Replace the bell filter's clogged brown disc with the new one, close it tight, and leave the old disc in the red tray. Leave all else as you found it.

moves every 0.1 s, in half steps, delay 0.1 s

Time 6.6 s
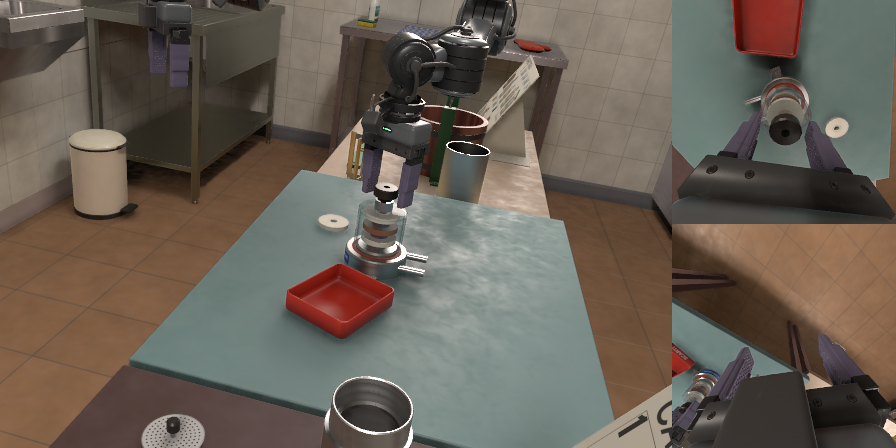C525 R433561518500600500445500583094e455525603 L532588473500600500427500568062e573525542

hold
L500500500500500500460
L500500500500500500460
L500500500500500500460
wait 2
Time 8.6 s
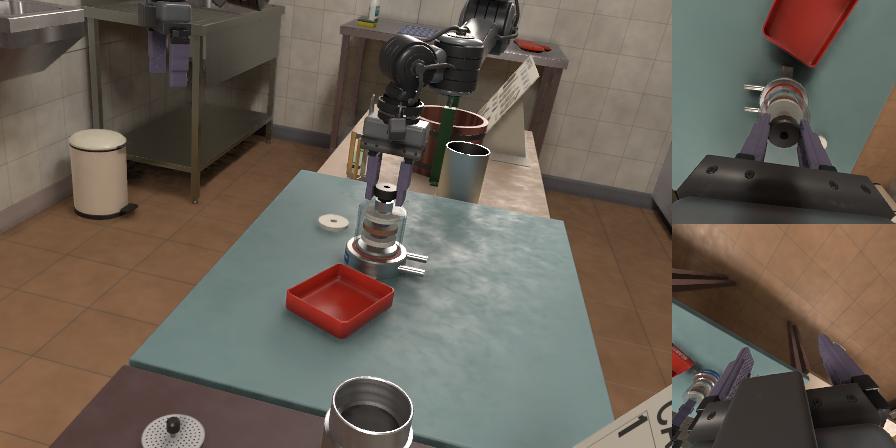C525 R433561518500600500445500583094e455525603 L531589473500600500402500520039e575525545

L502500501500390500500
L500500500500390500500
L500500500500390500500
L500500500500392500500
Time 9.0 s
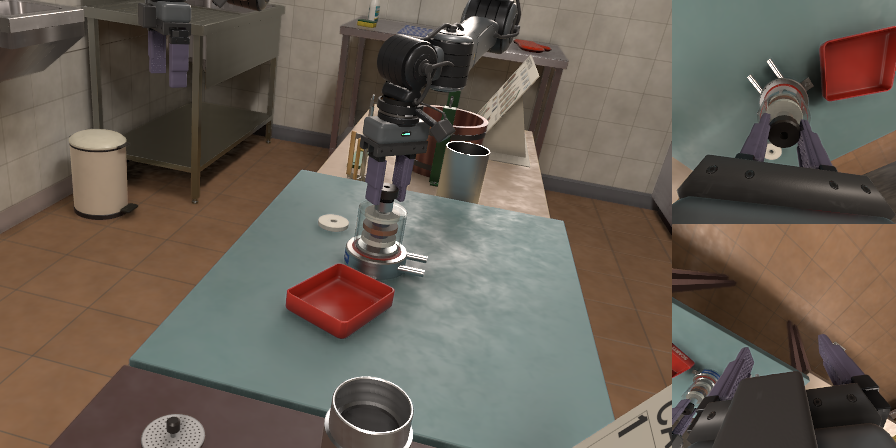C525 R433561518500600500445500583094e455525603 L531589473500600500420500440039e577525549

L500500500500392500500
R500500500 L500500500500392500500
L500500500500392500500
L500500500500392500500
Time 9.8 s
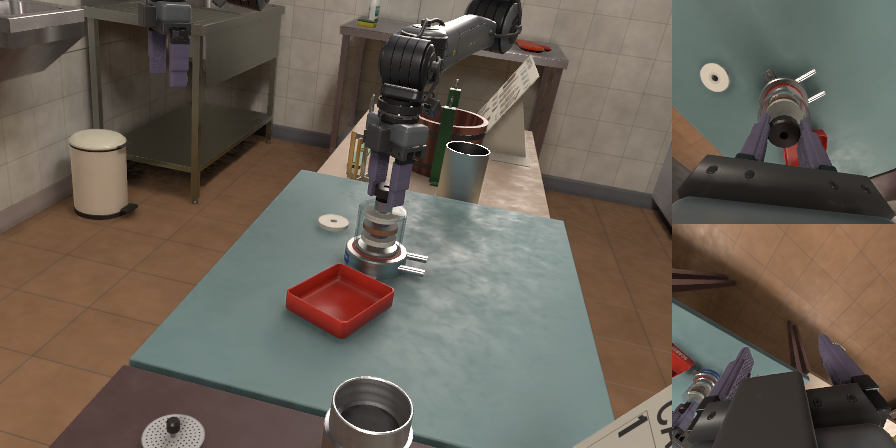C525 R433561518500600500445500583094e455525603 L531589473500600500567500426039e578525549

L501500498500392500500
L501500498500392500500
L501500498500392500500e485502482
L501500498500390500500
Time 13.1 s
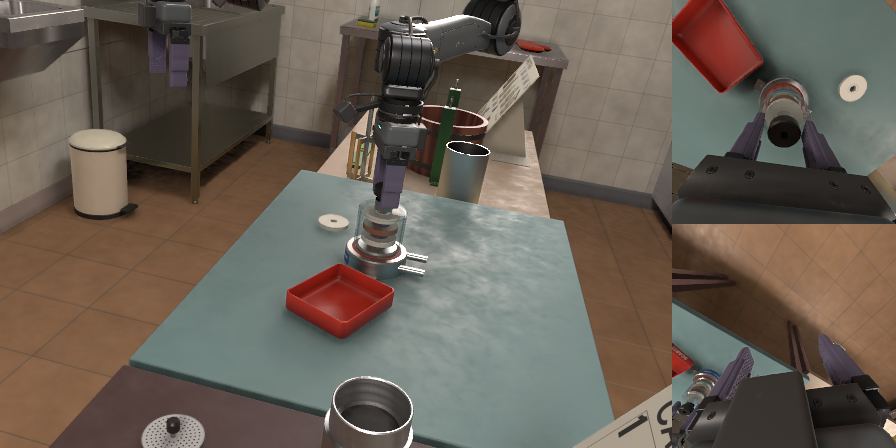C525 R433561518500600500445500583094e455525603 L531588473501600500497500600053e577525546

L500498500499608502500
L500500500500608500500
L500500500500608500500
L500500500500606500500
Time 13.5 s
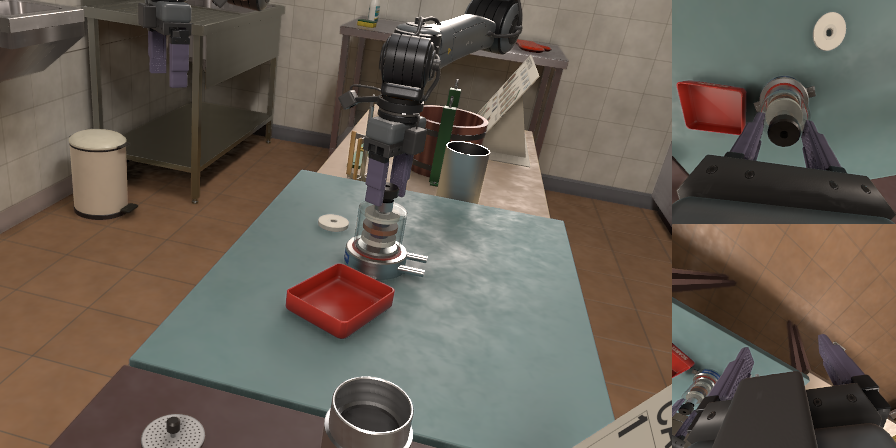C525 R433561518500600500445500583094e455525603 L531588473500600500572500570053e578525549

L499500502500606500500
L500500500500608500500
L500500500502608501500
L500500500502608501500
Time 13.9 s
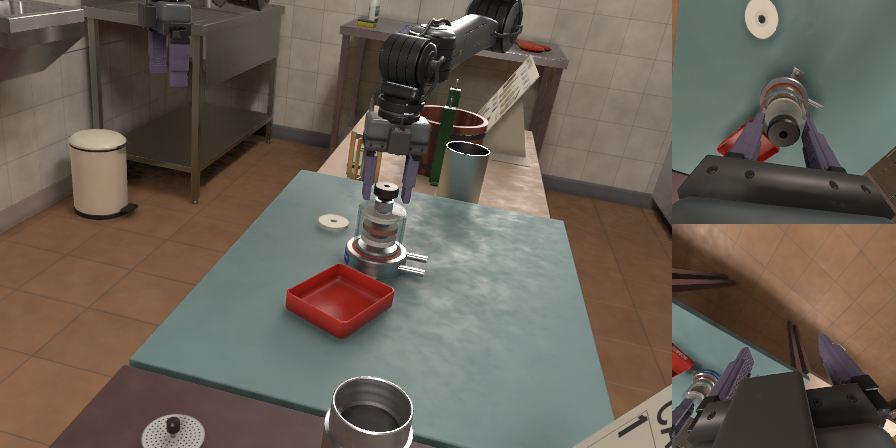C525 R433561518500600500445500583094e455525603 L531588473500600500600500494053e578525550

L500498500500608500500
L500498500500606500500
L500500500500606500500
L498500499500608500500
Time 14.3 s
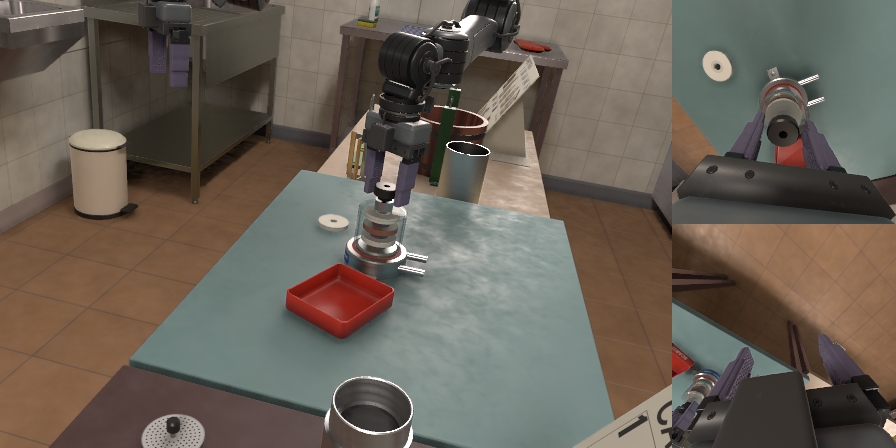C525 R433561518500600500445500583094e455525603 L531588473500600500564500423053e577525550

L500500500500608500500e488502481
L500500500500608500500
L500500500500608500500
L500500500500608500500
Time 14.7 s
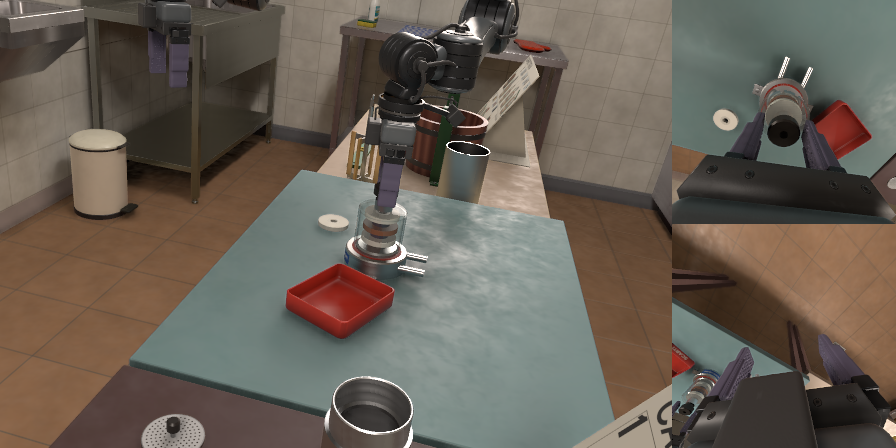C525 R433561518500600500445500583094e455525603 L531588473500600500485500401053e575525546

L500498500500606500500
L500498500500606500500
L500500500501608498500e490500492
L500500500501608498500e497500503
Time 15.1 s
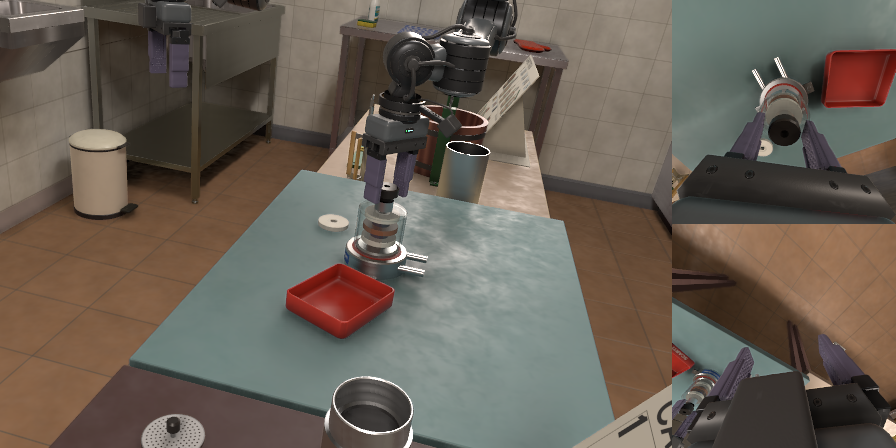C525 R433561518500600500445500583094e455525603 L531588473500600499417499444053e573525542

L499500502500608500500e497500503
L498500499500608500500e498500499
L501500498500608500500e499500502
L500500500500608500500e499498502
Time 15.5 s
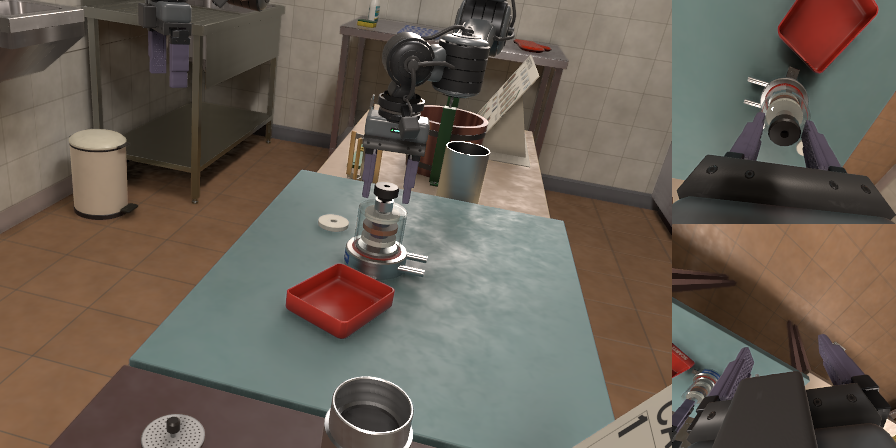C525 R433561518500600500445500583094e455525603 L531588473500600500403500522053e572525542

L500500500500584500500
L500498500500540500500
hold
hold
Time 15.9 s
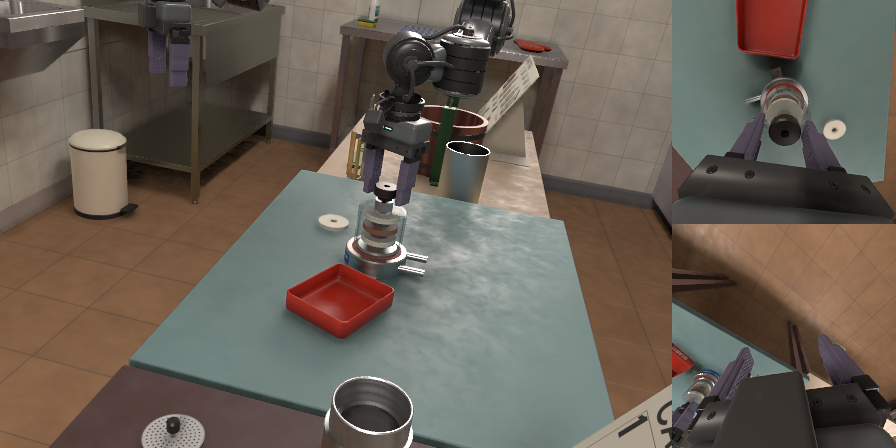C525 R433561518500600500445500583094e455525603 L531587473500600500424500566053e571525541

L500502500500500500460
L500500500500500500460
L500500500500500500460
L500500500500500500460
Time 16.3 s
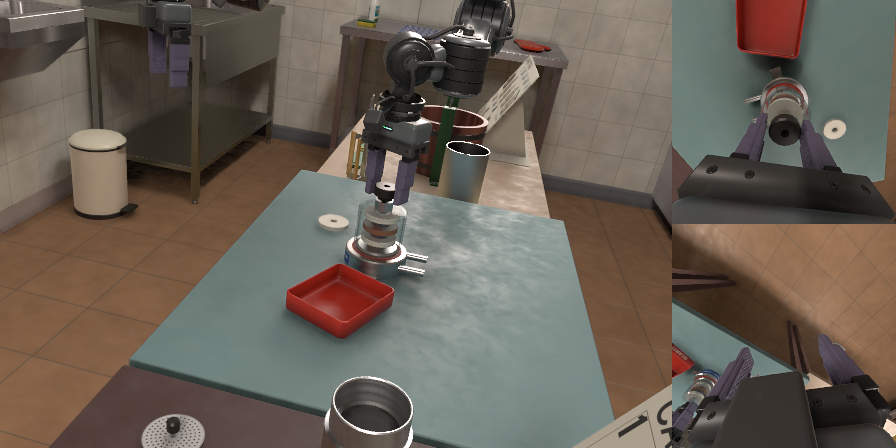C525 R433561518500600500445500583094e455525603 L531587473500600500425500566040e571525541

L501500498500500500490
L500500500500498500490
L500500500500498500490
hold
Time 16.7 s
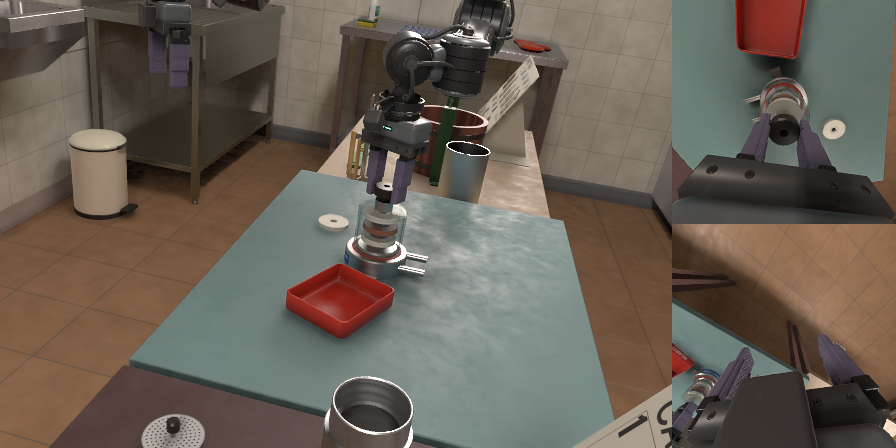C525 R433561518500600500445500583094e455525603 L531587473500600500424500565038e571525541

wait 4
L500500500500454500500
L500500500500408500500
L500500500500394500500
L500500500500392500500
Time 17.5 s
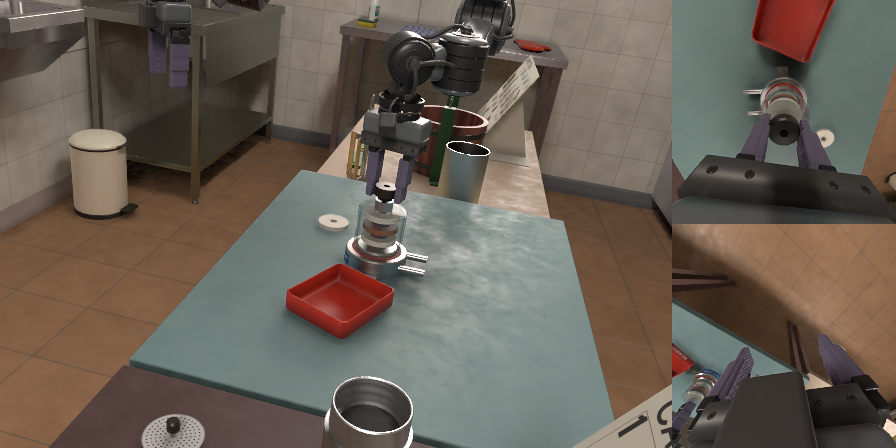C525 R433561518500600500445500583094e455525603 L531587473500600500407500536038e572525543

L500500500500390500500
L500500500500392500500
L500500500500392500500
L501500498500392500500
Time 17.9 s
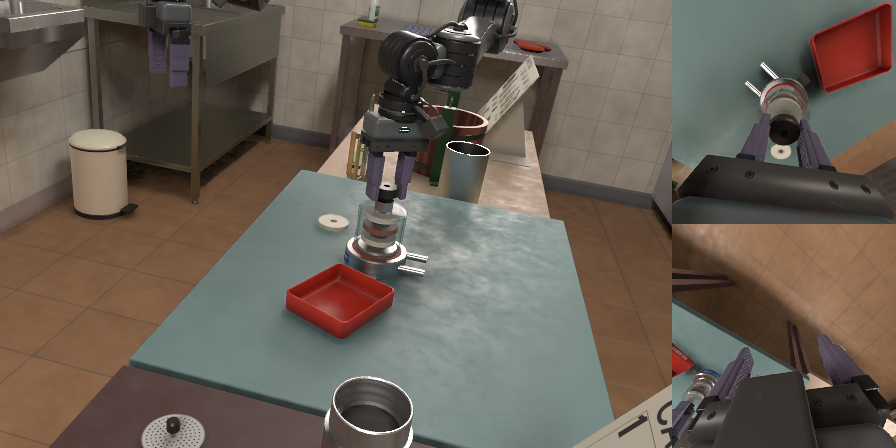C525 R433561518500600500445500583094e455525603 L531587473500600500410500456038e575525548

L501500498500392500500
L501500498500392500500
L500500500500392500500
L500500500500392500500
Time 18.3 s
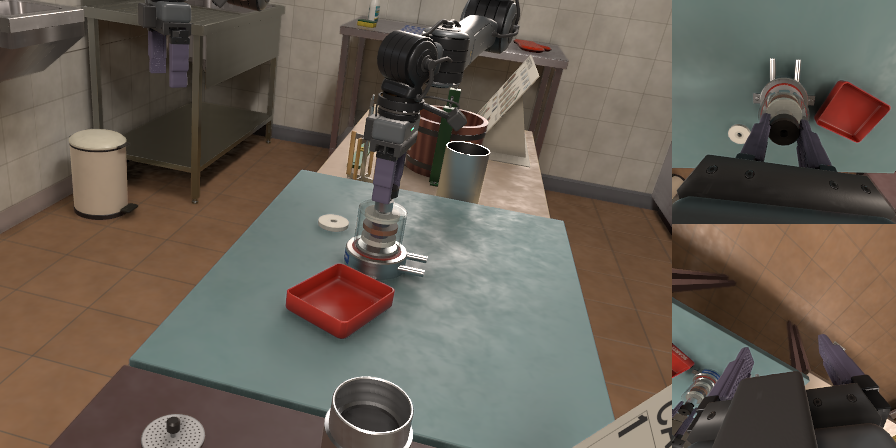C525 R433561518500600500445500583094e455525603 L531587473500600500473500404038e577525550

L500500500500394500500
L500500500500394500500
L501500498500392500500
L500500500500392500500
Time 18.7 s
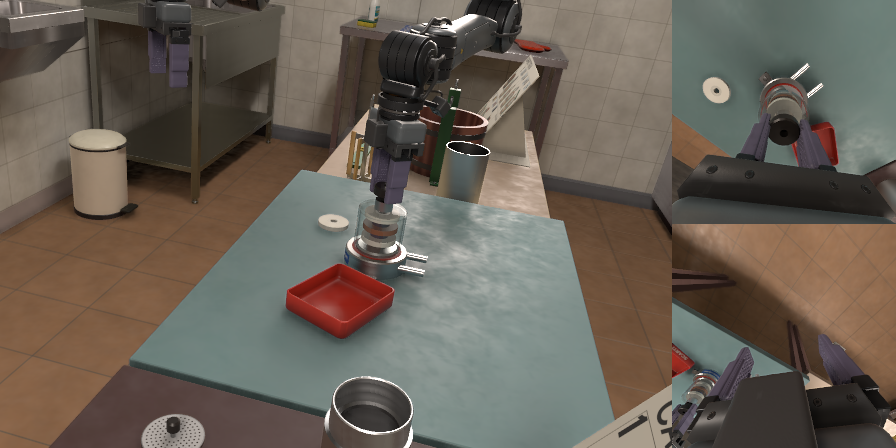C525 R433561518500600500445500583094e455525603 L531587473500600500552500414038e578525550

L500500500500392500500
L500500500500392500500
L500500500500392500500
L500500500500392500500e492500482
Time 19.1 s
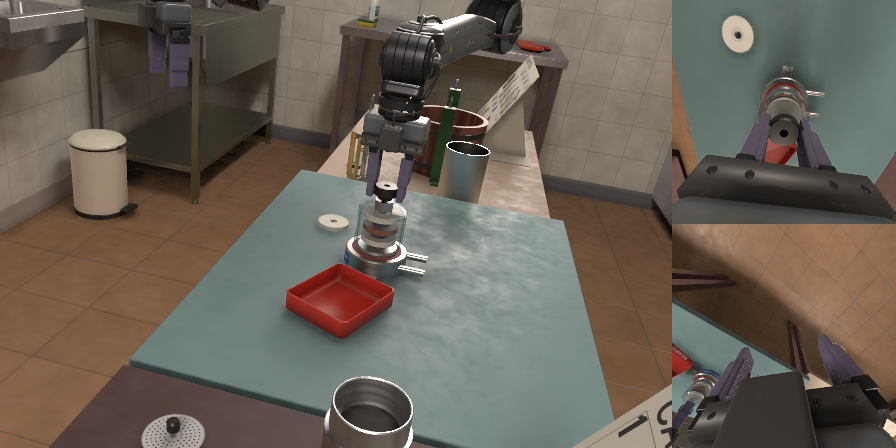C525 R433561518500600500445500583094e455525603 L531587473500600500598500481038e578525549

L500500500500392500500
L500500500500392500500
L500500500500392500500
L500500500500394500500
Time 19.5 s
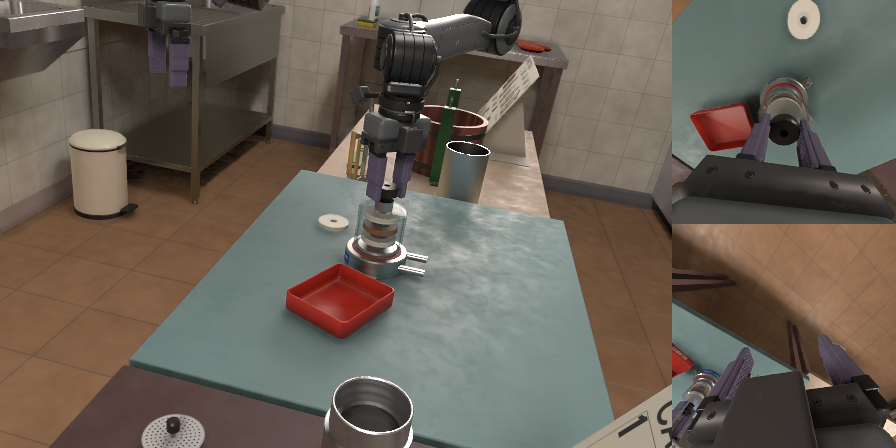C525 R433561518500600500445500583094e455525603 L531587473500600500580500560038e577525545

L500500500500394500500
L500500500500392500500e490502486
L500500500500392500500e496500494
L500500500500392500500e499500497
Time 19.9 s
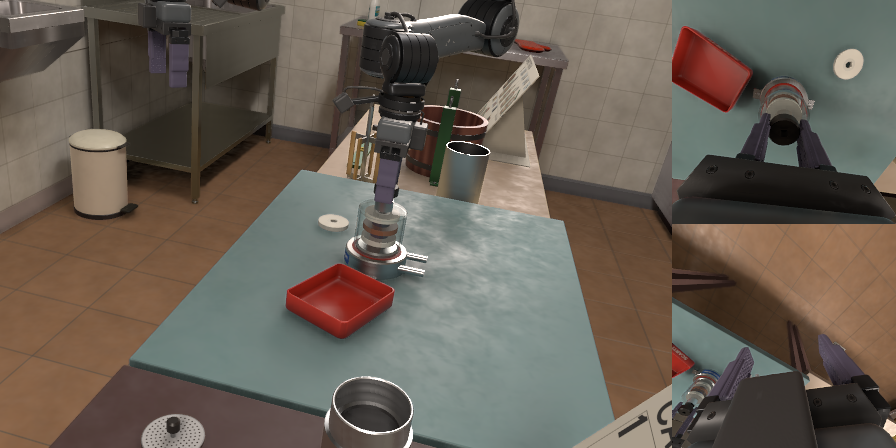C525 R433561518500600500445500583094e455525603 L531587473500600500511500599038e574525541

L500500500500392500500e502500501
L500500500500392500500e501500498
L500500500500392500500e501500498
L500500500500400500500e500500500
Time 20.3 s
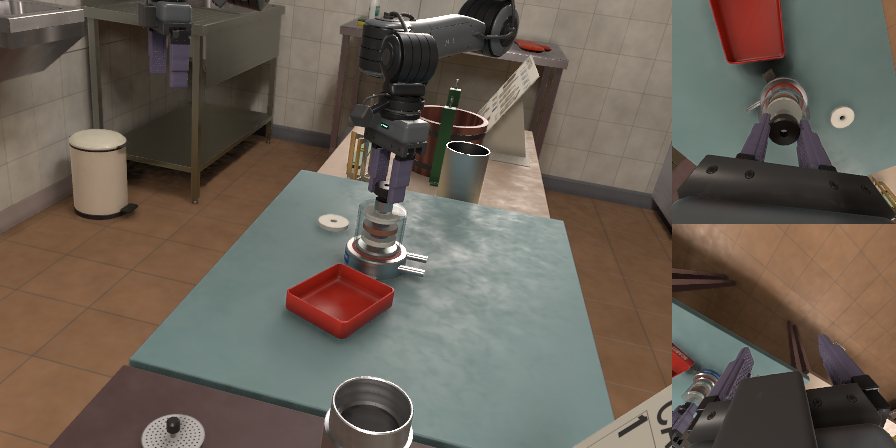C525 R433561518500600500445500583094e455525603 L531587473500600500434500575038e574525541

L500500500500436500500
hold
hold
hold
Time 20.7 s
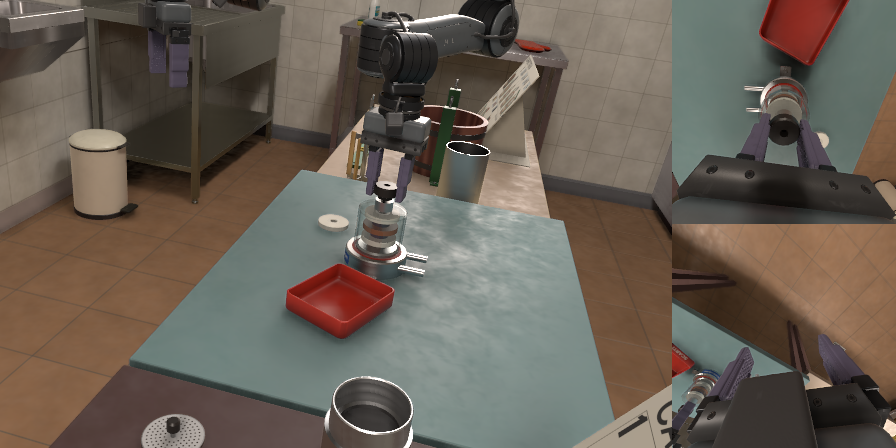C525 R433561518500600500445500583094e455525603 L531587473500600500407500535038e574525540

L500500500500500500515
hold
hold
hold
hold
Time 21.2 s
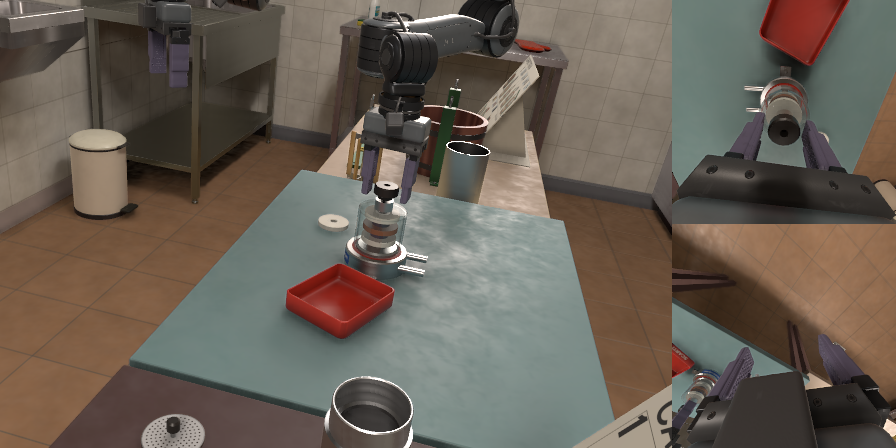C525 R433561518500600500445500583094e455525603 L531587473500600500406500535053e574525540

hold
L500500500500524500500
L500500500500568500500
L503500499500598500500
L503500499500608500500
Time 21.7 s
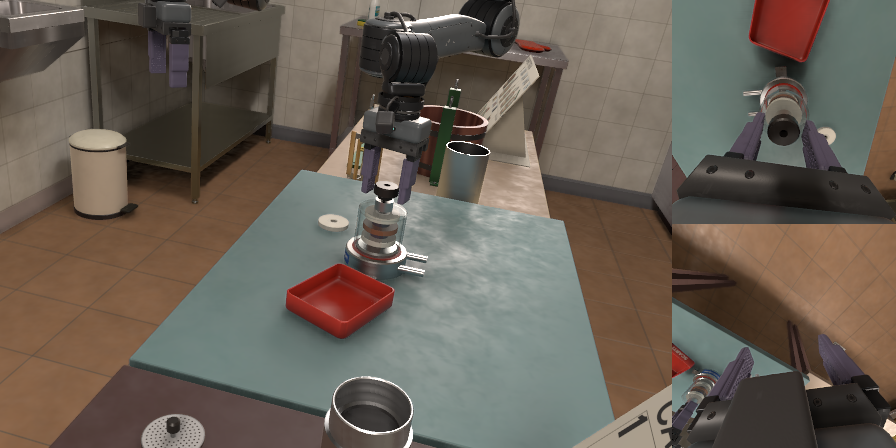C525 R433561518500600500445500583094e455525603 L531587473500600500418500557053e575525542

L500500500500608500500
L498500499500608500500
L500500500500608500500
L500500500500608500500
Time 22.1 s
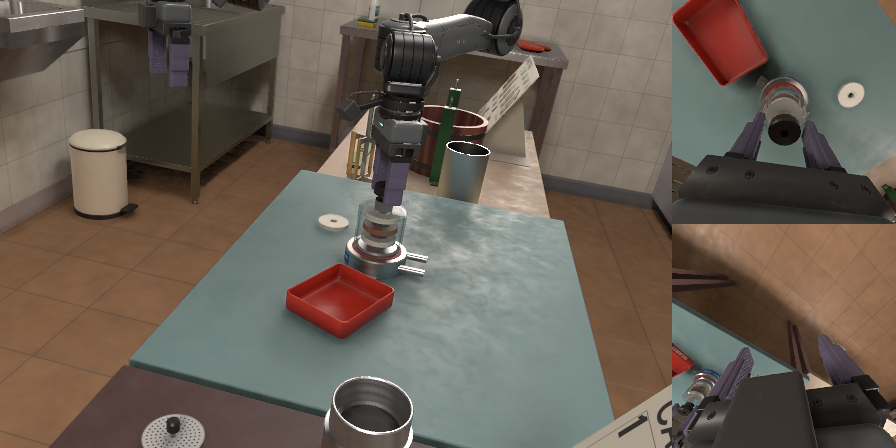C525 R433561518500600500445500583094e455525603 L531587473500600500487500599053e577525545

L499500502499606502500
L499500502499606502500
L500500500500608500500
L501500498500608500500
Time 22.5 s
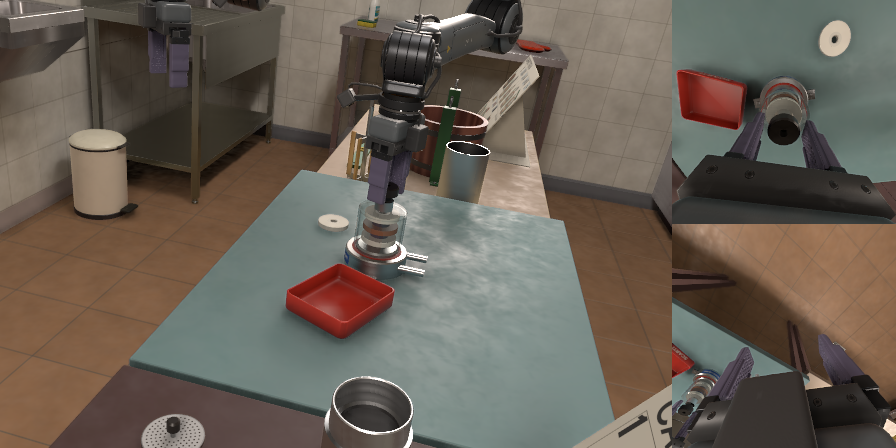C525 R433561518500600500445500583094e455525603 L531587473500600500564500577053e578525549

L498500499500608500500
L499500502500608500500
L500500500500606500500
L500500500500606500500
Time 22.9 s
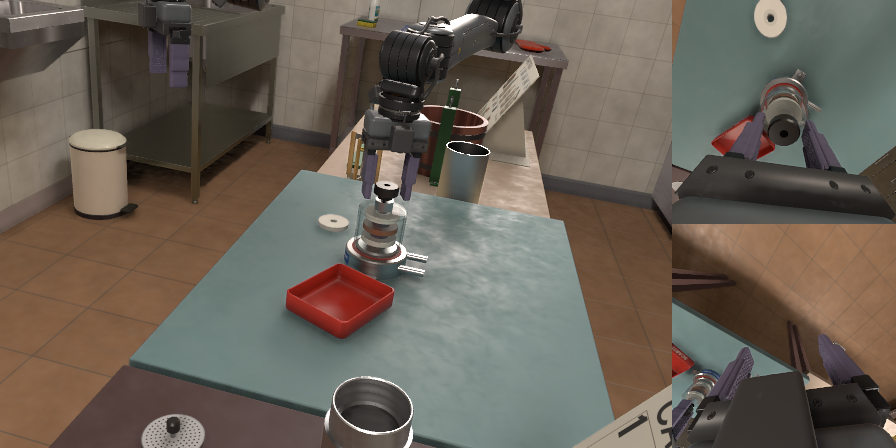C525 R433561518500600500445500583094e455525603 L531587473500600500600500504053e578524550

L499500497500608500500
L501500498500608500500
L500500500500608500500
L499500502500608500500
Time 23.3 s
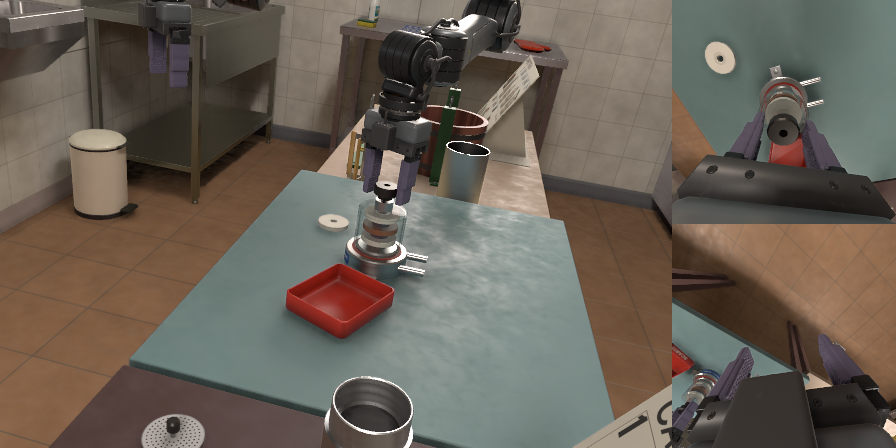C525 R433561518500600500445500583094e455525603 L531587473500600499571500430053e577525550

L500500500501606498500
L500500500501606498500
L500500500500608500500e481502478
L500500500502608501500
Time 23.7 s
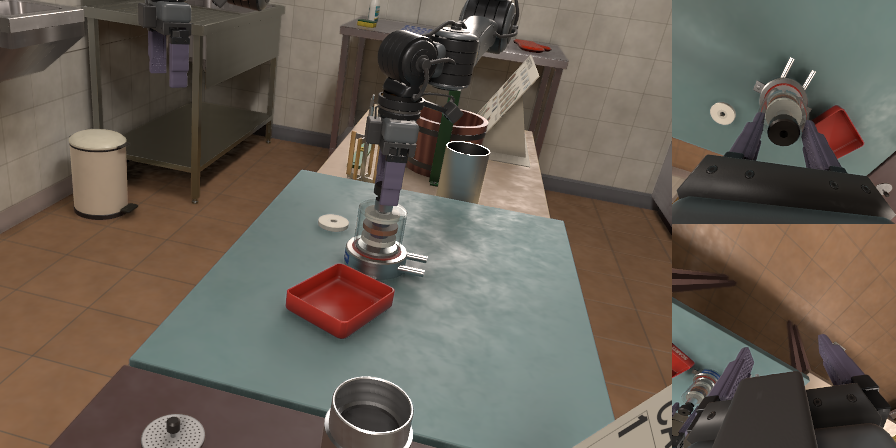C525 R433561518500600500445500583094e455525603 L531587473500600499496499400053e575525547

L501500498500608500500
L499500502500608500500e491500484
L499500502501608498500e493498491
L497500501501606498500e496498499
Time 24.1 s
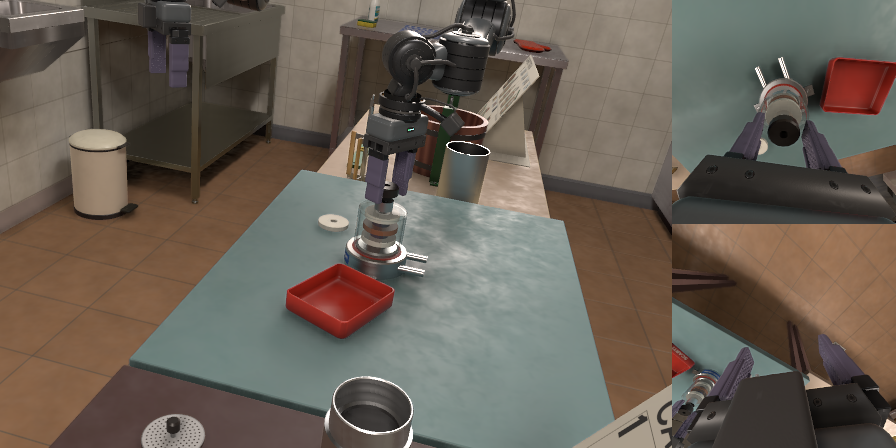C525 R433561518500600500445500583094e455525603 L532587473500600499424499436053e572525543

L500500500500608500500e498500499
L502500501500608500500e497500501
L500500500500608500500e499500502
L500500500500608500500e500498500
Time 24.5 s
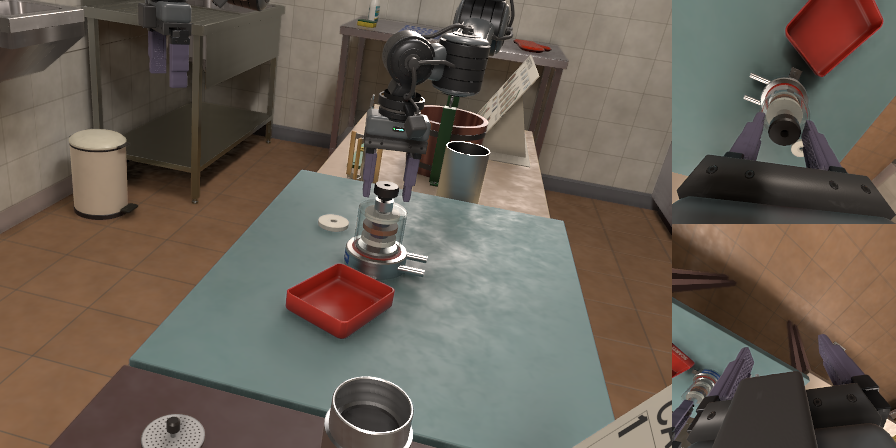C525 R433561518500600500445500583094e455525603 L531587473500600500401500512053e571525542

L500500500500584500500e500498500
L501500498500540500500
hold
hold
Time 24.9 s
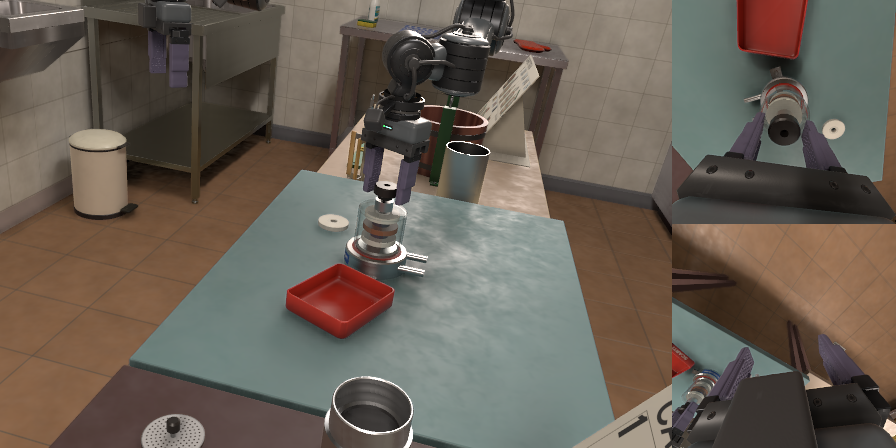C525 R433561518500600500445500583094e455525603 L531587473500600500424500565053e571525542

L500500500500498500460
L500500500500500500460
L500500500500500500460
hold
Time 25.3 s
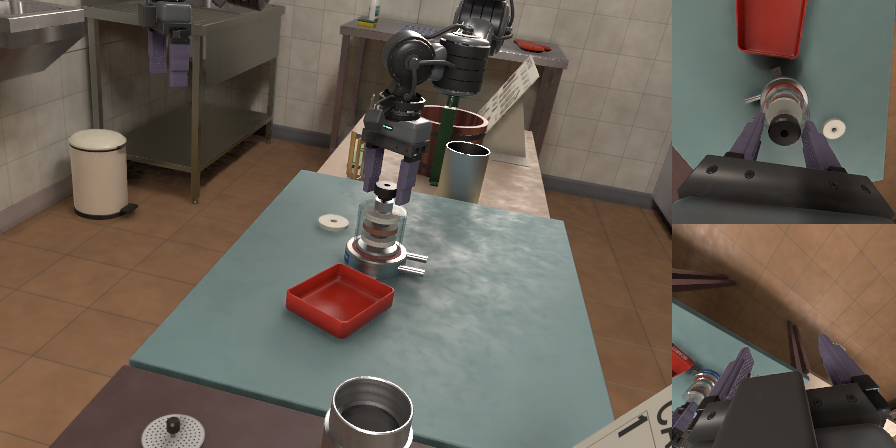C525 R433561518500600500445500583094e455525603 L531587473500600500424500566053e571525542

L500500500500500500460
L500500500500500500461
hold
hold
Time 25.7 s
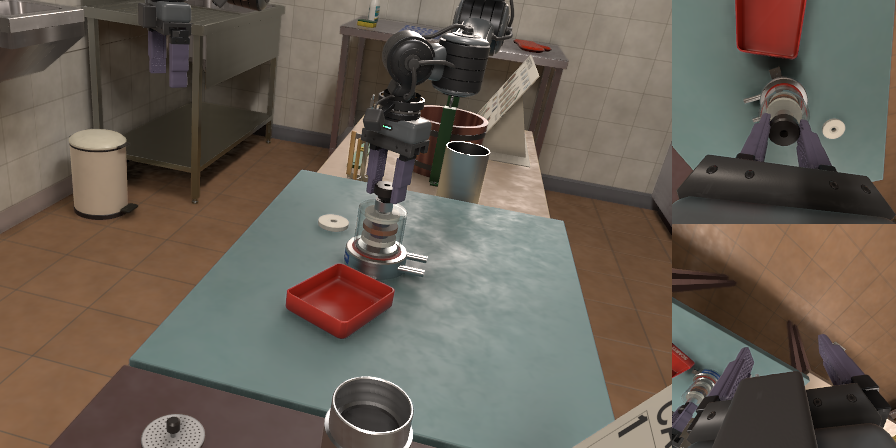C525 R433561518500600500445500583094e455525603 L531587473500600500424500565038e571525542

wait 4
L500500500500454500500
L500500500500408500500
L500500500500392500500
L500500500500392500500
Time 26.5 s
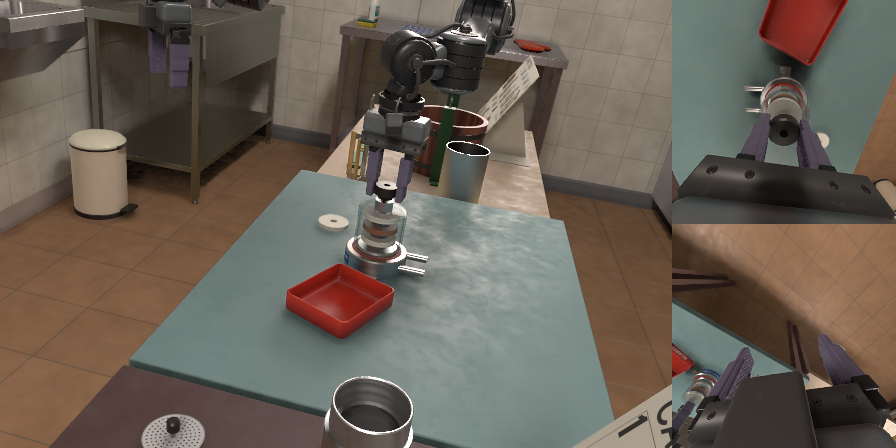C525 R433561518500600500445500583094e455525603 L531587473500600500404500526038e572525544

L500500500500392500500
L500500500500392500500
L500500500500392500500
L500500500500394500500
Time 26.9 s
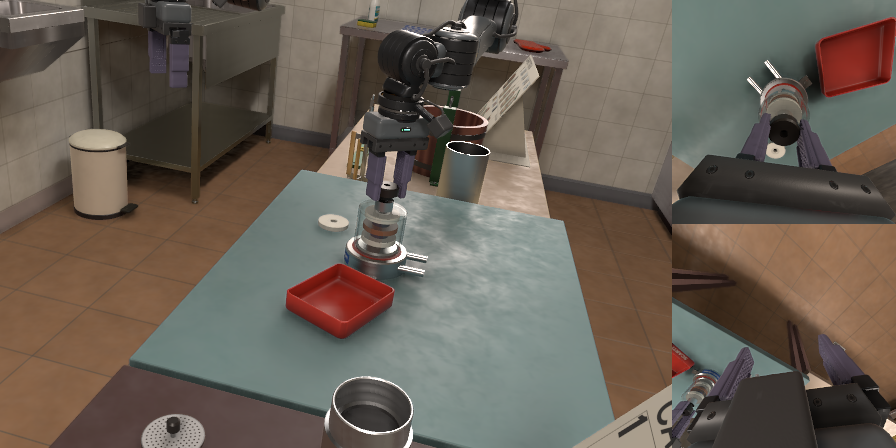C525 R433561518500600500445500583094e455525603 L531587473500600500416500446038e575525548

L500500500500392500500
L500500500500392500500
L500500500500392500500
L500500500500392500500
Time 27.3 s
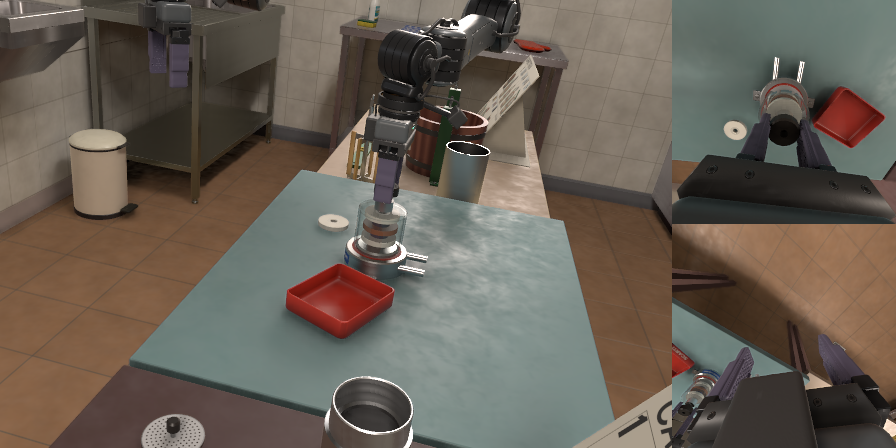C525 R433561518500600500445500583094e455525603 L531587473500600500482500402038e577525550

L500500500500392500500
L500500500500394500500
L500500500500392500500
L501500498500392500500
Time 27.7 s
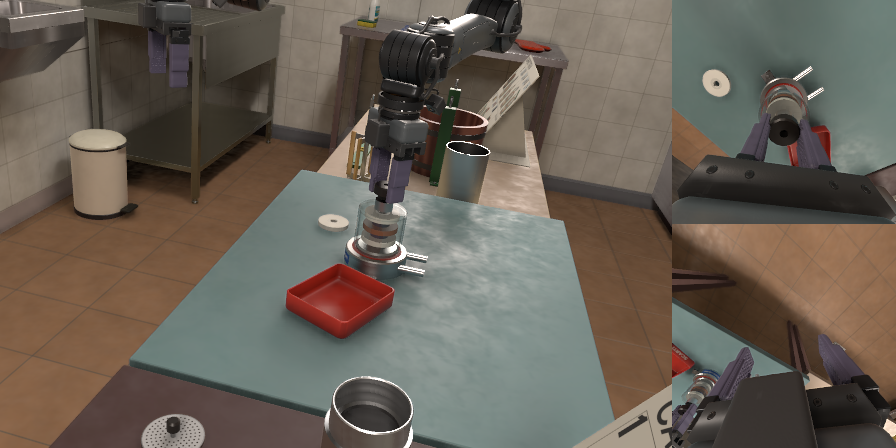C525 R433561518500600500445500583094e455525603 L531587473500600500561500420038e578525550

L501500498500392500500
L501500498500392500500
L501500498500392500500
L501500498498392499500
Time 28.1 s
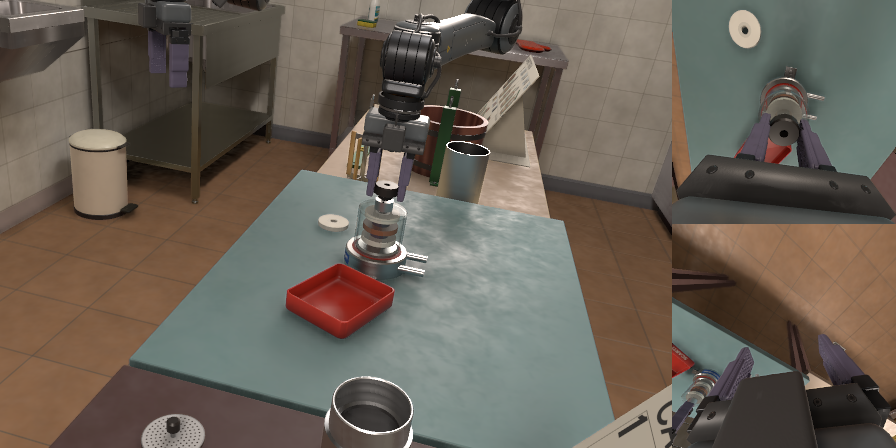C525 R433561518500600500445500583094e455525603 L531587473500600500600500491038e578525548

L501500498498392499500
L501498498500392500500
L501498498500394500500e488502474
L501498498500394500500
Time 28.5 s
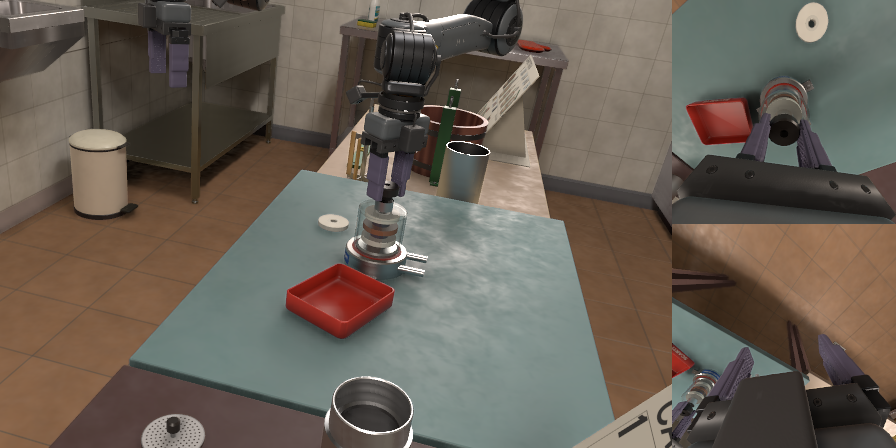C525 R433561518500600500445500583094e455525603 L531587473500600500574500568038e577525545

L501498498500392500500
L500496500500392500500e495500485
L500496500500392500500e500500494
L500496500500392500500e504500495
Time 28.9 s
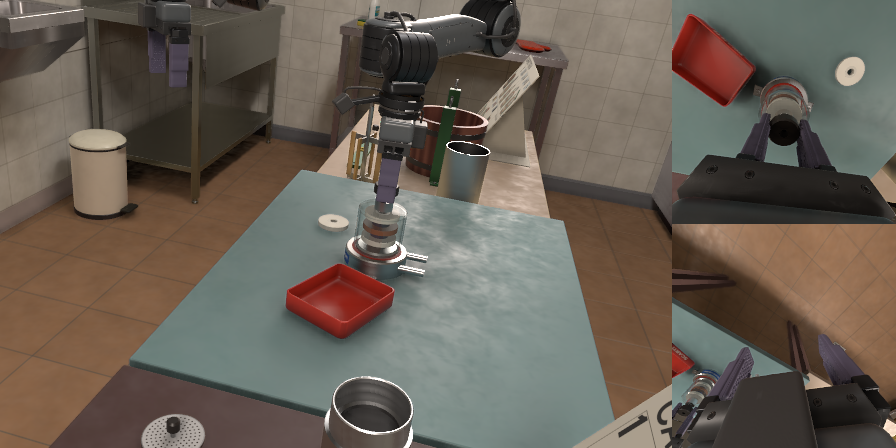C525 R433561518500600500445500583094e455525603 L531587473500600500500500600038e575525541

L501496498500392500500e506500496
L500498500500392500500e503500499
L500498500500392500500e503500499
L500498500500400500500e503500499
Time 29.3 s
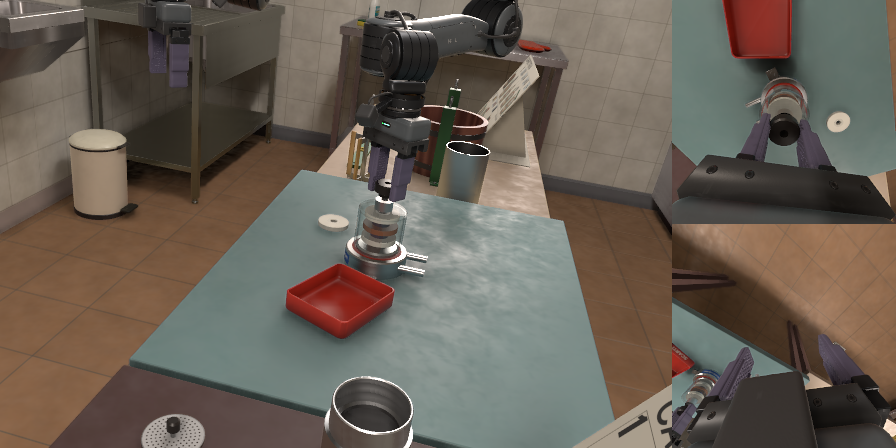C525 R433561518500600500445500583094e455525603 L531586473500600500427500568038e575525540

L500500500500438500500
L500500500500478500500
hold
hold
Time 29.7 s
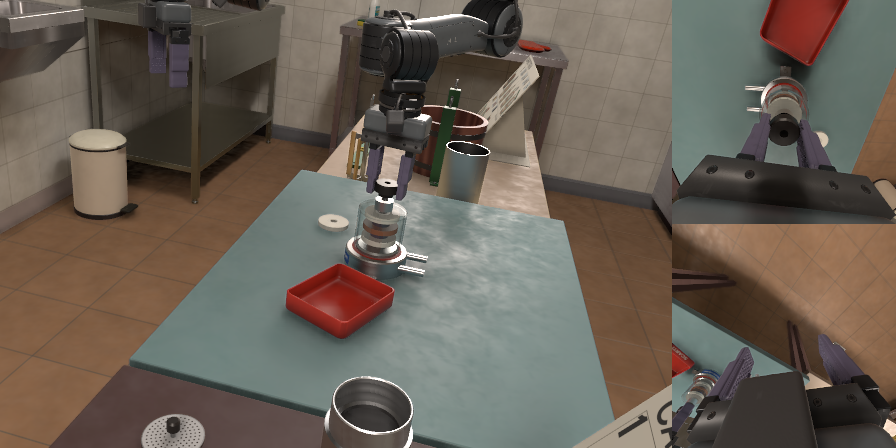C525 R433561518500600500445500583094e455525603 L531586473500600500406500535038e575525539

L500490500500530500500
L500480500500560500500
L498472499500566500500
L486468497500562500500
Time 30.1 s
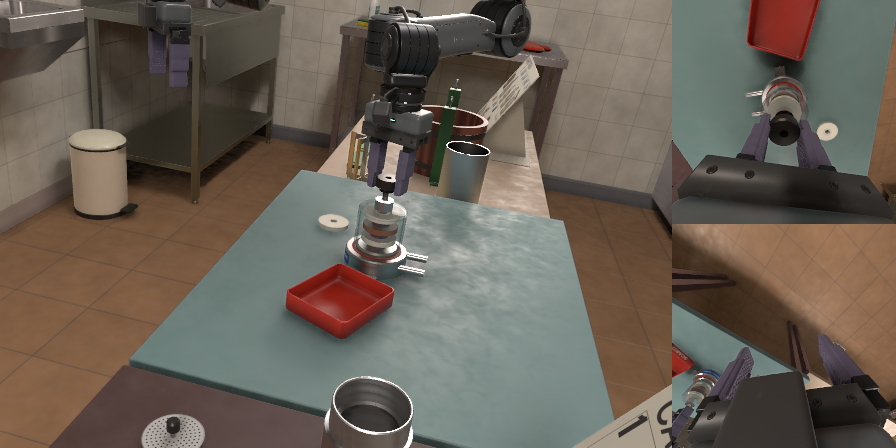C525 R433561518500600500445500583094e455525603 L531583473500600500420500561038e579525539

L458476487500554500500
L433494479500548500500
L419520476499550502500
L421546477499552502500
